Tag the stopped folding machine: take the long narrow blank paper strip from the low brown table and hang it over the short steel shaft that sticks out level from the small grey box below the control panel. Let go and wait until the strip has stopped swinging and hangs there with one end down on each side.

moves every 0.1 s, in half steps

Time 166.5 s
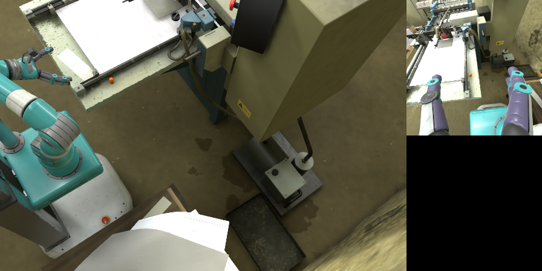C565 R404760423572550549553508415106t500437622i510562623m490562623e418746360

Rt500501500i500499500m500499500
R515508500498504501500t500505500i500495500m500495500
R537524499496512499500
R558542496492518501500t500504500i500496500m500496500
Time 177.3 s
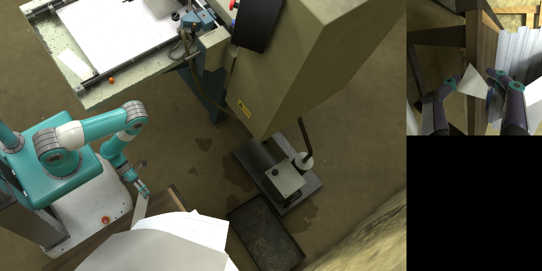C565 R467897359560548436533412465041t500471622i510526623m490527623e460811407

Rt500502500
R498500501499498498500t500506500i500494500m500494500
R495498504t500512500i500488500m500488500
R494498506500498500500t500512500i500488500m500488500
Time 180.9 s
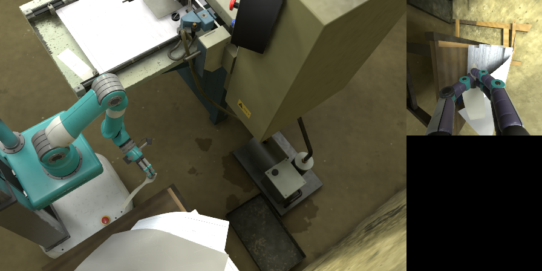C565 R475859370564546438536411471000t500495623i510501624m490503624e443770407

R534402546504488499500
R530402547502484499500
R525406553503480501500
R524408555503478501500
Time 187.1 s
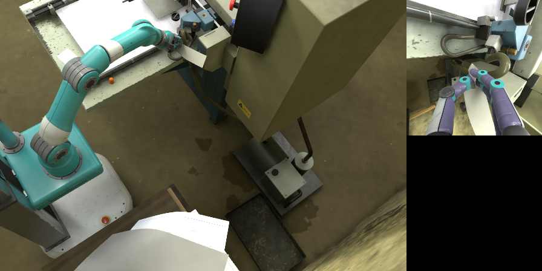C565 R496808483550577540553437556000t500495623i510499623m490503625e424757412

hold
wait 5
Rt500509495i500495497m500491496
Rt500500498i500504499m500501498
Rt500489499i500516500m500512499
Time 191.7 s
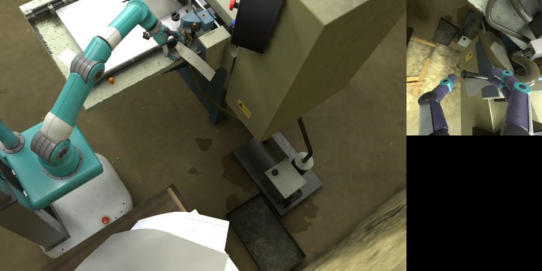C565 R497805474563577489523495597060t500462622i510537623m490537623e425770427

R513494494485466500500t500496500i500503500m500504500
R513496494488464502500
R513496494492462501500t500497500i500503500m500504500
R513498496496462499500i500503500
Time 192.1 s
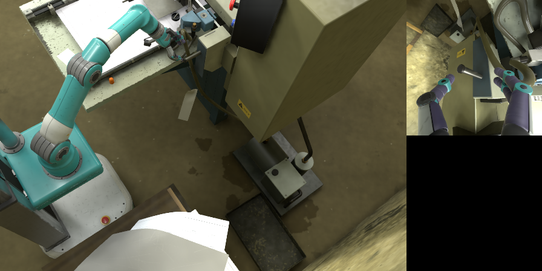C565 R500804474565576500497503600067t500459622i510540623m490540623e424764422

R515498495499462498500t500497500i500504500m500503500
R516500497501462497500
R514500498505462496500t500496500i500504500m500503500
R512502498508462493500
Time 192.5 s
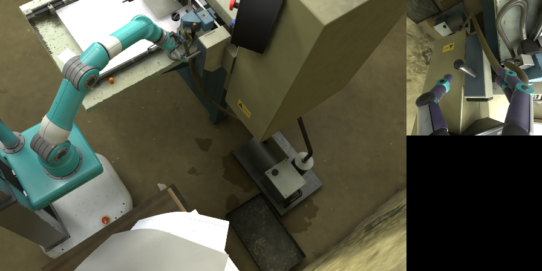C565 R503804474564575519470501596073t500455622i510544623m490543623e423758414

R511502496511464488500t500497500i500503500m500503500
R512502498512466486500t500498500m500503500
R513502500515470482500t500498500i500502500
R511502501519472479500
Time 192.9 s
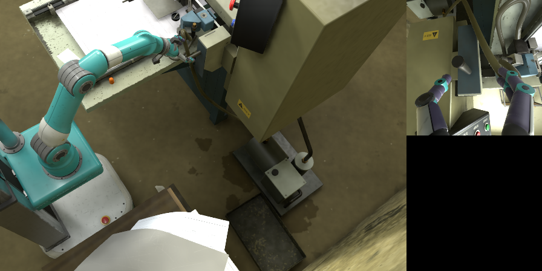C565 R505804474565564540449498586079t500453622i510546623m490546623e422753407

R508502499520474477500
R504502501522476476500
R503504503522478476500
R503502503521482474500
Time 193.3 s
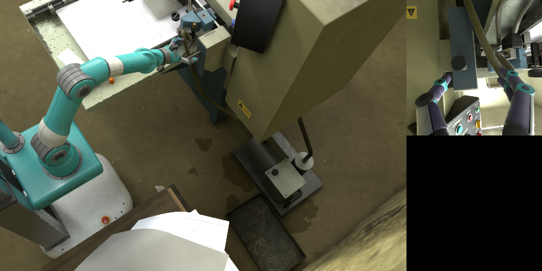C565 R506804474566546559435495576079t500452622i510546623m490546623e422751403

R503502503521482474500
R504500501519482475500
R503500501514482479500
R503498501509488482500
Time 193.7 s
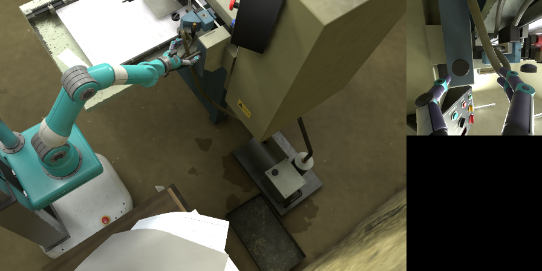C565 R507804475565528571426498568079t500452622i510546623m490546623e425752402

R501498504505490488500
R501500502
hold
hold
hold
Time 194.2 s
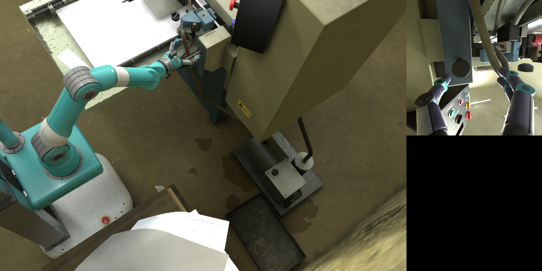C565 R507804475563524574424500565079t500452622i510546623m490546623e427753402

R484492497500498500500
R469486489498498501500
R470500465493504504500
R480520443487510511500
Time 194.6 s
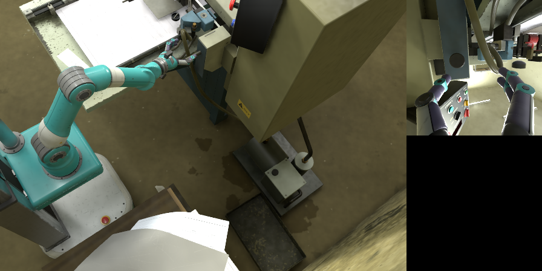C565 R502803472563526573424501565079t500452622i510546623m490546623e423750399

R474530433478514516500
R460528433472514517500
R446524442468512519500
R444522449467510521500
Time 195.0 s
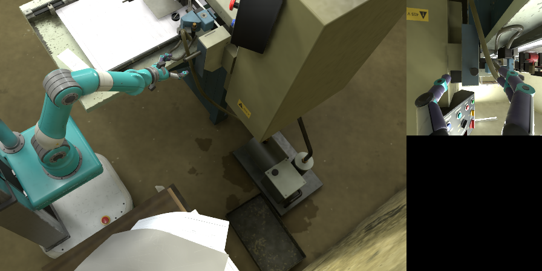C565 R495809458565545560430505572079t500452622i510546623m490546623e414745393

R449524453467510523500
R460530454468510525500
R473536456470512524500
R482538455472512526500
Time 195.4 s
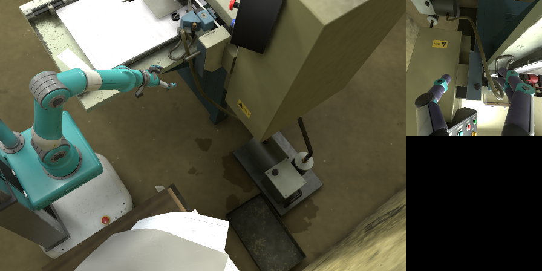C565 R486815448560567544435510575079t500452622i510546623m490546623e408742390

R492542456473512527500
R497544457474512529500
R499544458476512529500
R501542458478512530500
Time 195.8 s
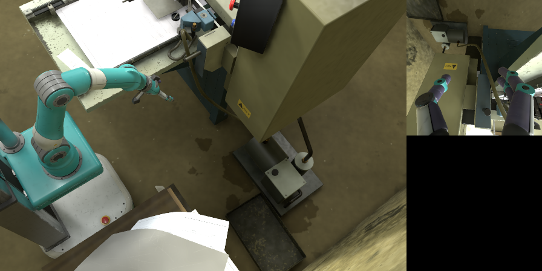C565 R485824439548584526439511578079t500452622i510546623m490546623e411744391

R502542460478512530500
R498542461481514531500
R494540462481514533500
R490536463483512533500
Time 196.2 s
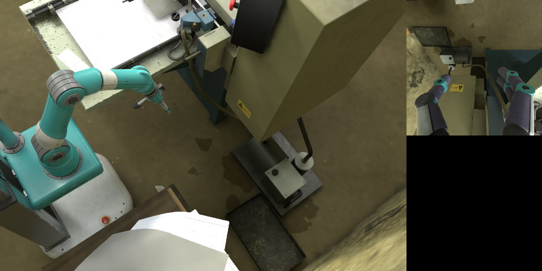C565 R484833430530595510444509582079t500452622i510546623m490546623e419747394

R486532469486510534500
R479526473488510533500
R475518481491508530500
R474510485494506527500
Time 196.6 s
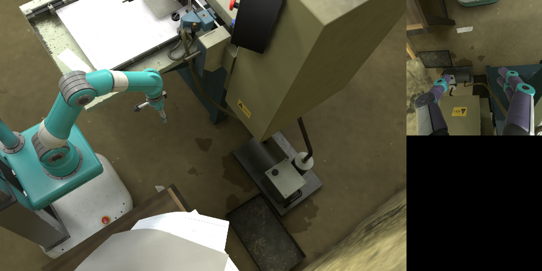C565 R480839424507600500448504585079t500452622i510546623m490546623e425750396

R478504490496504520500
R484502495497502516500
R491500497
R496500499499500504500
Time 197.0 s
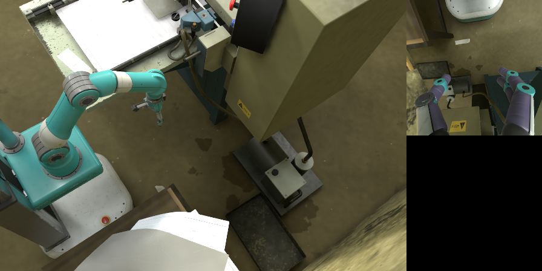C565 R476839423496600498450500586079t500452622i510546623m490546623e427751397

hold
hold
hold
R500502500
R500508500e500508500
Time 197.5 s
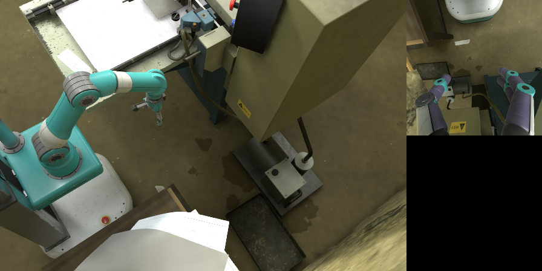C565 R475839423495600498450500586079t500452622i510546623m490546623e427752397

R500516500e500516500
R500524500e500526500
R502530499e500532500
R502540499e500540500
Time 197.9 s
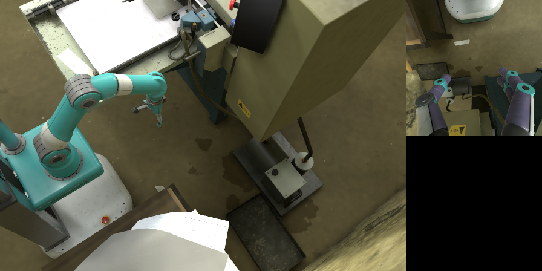C565 R476844423495600498450500586079t500452622i510546623m490546623e427756397

R500548500e500544500
R500554500e503546501
R500550500e503544501
R500544500e500542500
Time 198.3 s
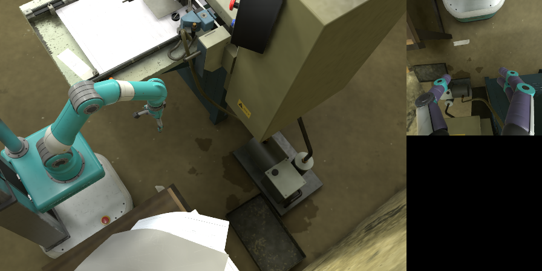C565 R476855423495600498450500586079t500452622i510546623m490546623e428766397

R500540500e498542501
R500542500e498542501
R500544500e500542500
R500542500e500542500
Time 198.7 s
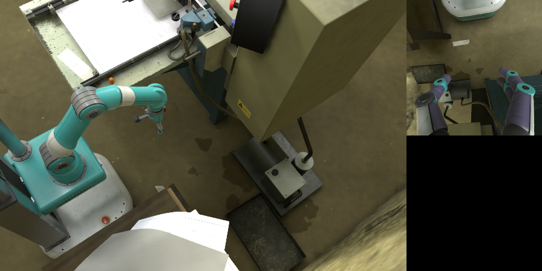C565 R476863423495600498450500586079t500452622i510546623m490546623e428774397

R500544500e500542500
R500542500e500542500
R500540500e498542501
R500542500e498544501
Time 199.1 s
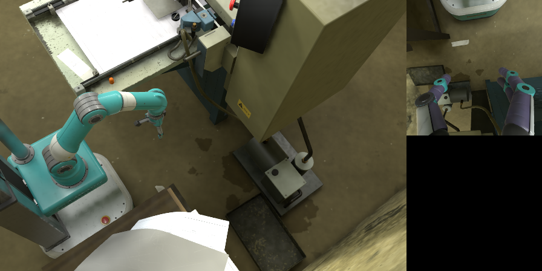C565 R476872423495600498450500586079t500452622i510546623m490546623e428783397

R500542500e498544501
R500546500e500544500
R500544500e500544500
R500546500e500544500
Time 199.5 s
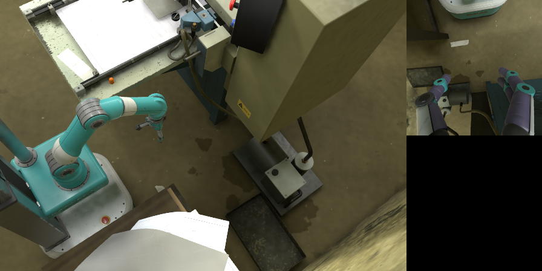C565 R476881423495600498450500586079t500452622i510546623m490546623e428792397

R500542500e500544500
R500544500e500544500
R500542500e498542501
R500544500e500542500
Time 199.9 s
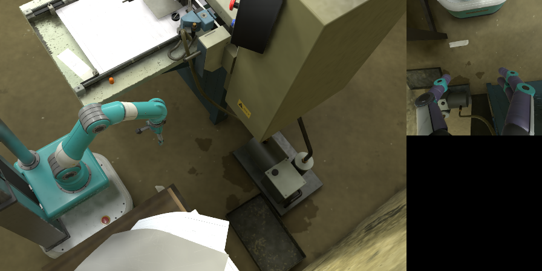C565 R476890423495600498450500586079t500452622i510546623m490546623e428802397

R500540500e498542501
R500544500e500544500
R500542500e500544500
R500544500e500544500
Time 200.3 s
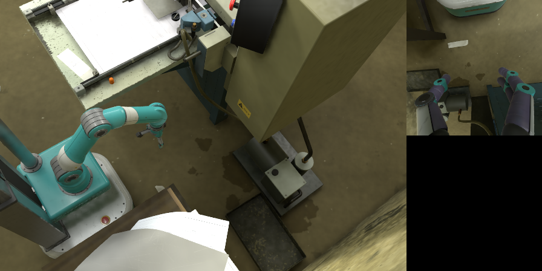C565 R476899423495600498450500586079t500452622i510546623m490546623e428810397

R500542500e500544500
R500544500e500544500
R500542500e500542500
R500542500e500542500
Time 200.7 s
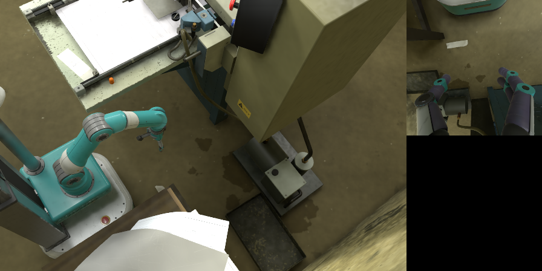C565 R476908423495600498450500586079t500452622i510546623m490546623e428819397

R500540500e497542499
R500536500e495542497
R500526500e495534497
R500518500e497522499
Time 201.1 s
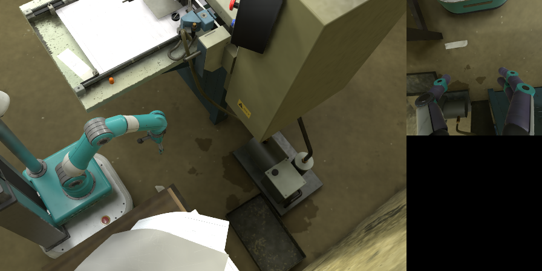C565 R476916423495600498450500586079t500452622i510546623m490546623e427828397

Re500510500
hold
hold
R499514498500506500500
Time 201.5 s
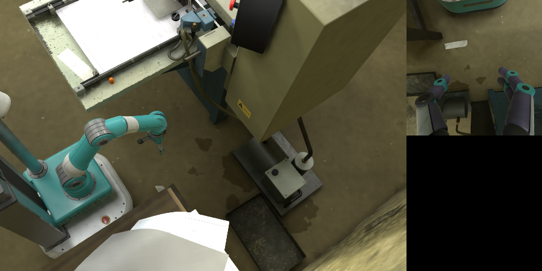C565 R476916423495600498450500586079t500452622i510546623m490546623e427829397

R499528496500514500500
R499538496499520498500
R497546497499524498500
R496556495499528498500
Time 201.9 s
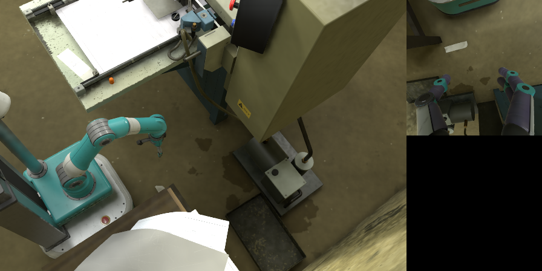C565 R475924422496600498461500592079t500452622i510546623m490546623e429831398

R496562495499532498500
R496570495499536498500
R496574495501538497500
R496576493501538497500
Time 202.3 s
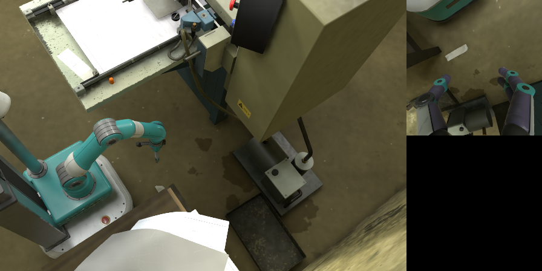C565 R475938421496600499485501599079t500452622i510546623m490546623e435835400

R495576491499538498500
R496578493499538498500
R496582493499538498500
R496582493501538497500
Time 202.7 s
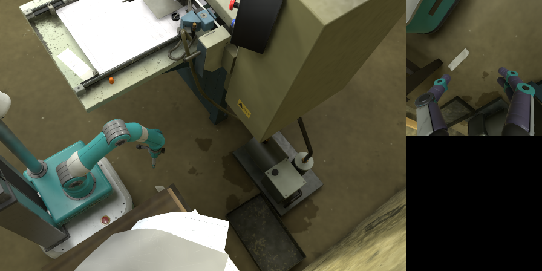C565 R474954420497600499513501599080t500452622i510546623m490546623e442843403

R496584493501538497500
R493586492501538497500
R493588492499538498500
R495592491499538496500
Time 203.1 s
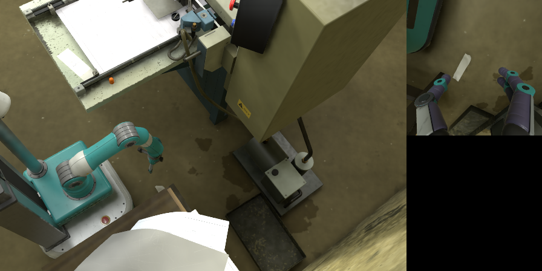C565 R472972418498600500539501592080t500452622i510546623m490546623e450855406

R496594493499538496500
R493598492501538497500
R493602492501538497500
R493606492499536498500
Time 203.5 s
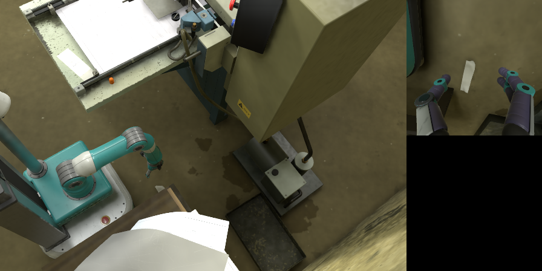C565 R471993417499600500563501578080t500452622i510546623m490546623e456873409

R493602492499532498500
R493594492501528497500
R494582494501522497500
R494568495499516498500
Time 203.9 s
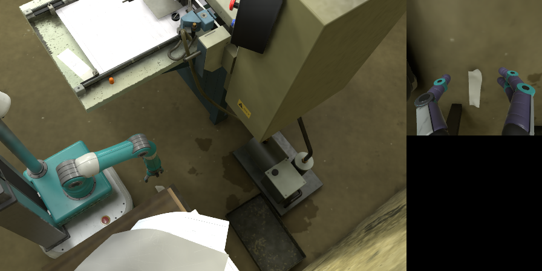C565 R470999415499600500578501563080t500452622i510546623m490546623e459891409

R496556495499512498500
R497544497
R497532497502504499500
R499516498
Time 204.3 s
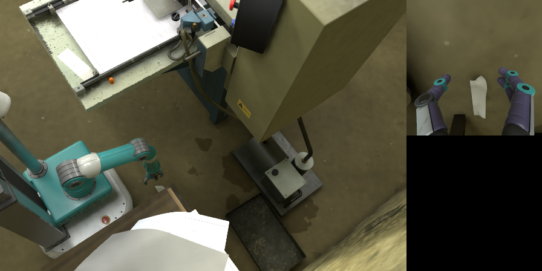C565 R469999414500600500581500558080t500452622i510546623m490546623e458901409

R502504499500502500500
R500500500
hold
hold
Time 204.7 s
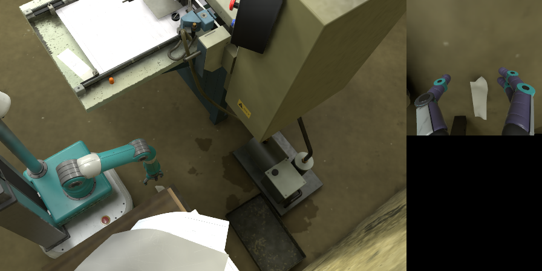C565 R469999414500600500582500558080t500452622i510546623m490546623e458901409

hold
R503500491504496492500t500510500i500492500m500492500
R507502481508494485500t500514500i500488500m500489500
R508504472513494481500t500512500i500488500m500489500
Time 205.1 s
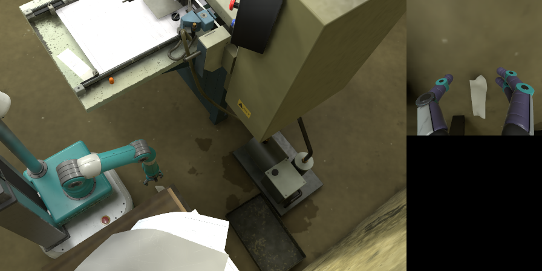C565 R470999412505600502580495559067t500459622i510541623m490541623e459901407

R509506468516494478500i500488500m500489500
R509506468519496475500t500503500i500488500m500488500
R511508467519500475500t500503500i500488500m500488500
R511512469519502475500t500505500i500490500m500489500
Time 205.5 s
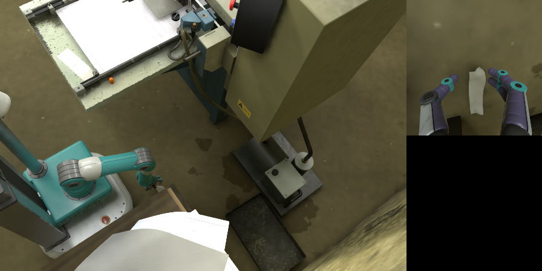C565 R472999406521597515576474559047t500466622i510527623m490528623e462904398

R510516474520502477500t500511500i500495500m500494500
R511516482515502482500t500502500i500499500m500498500
R510516491509502489500t500505499i500495499m500495499
R508514498504502492500t500505500i500498500m500498500
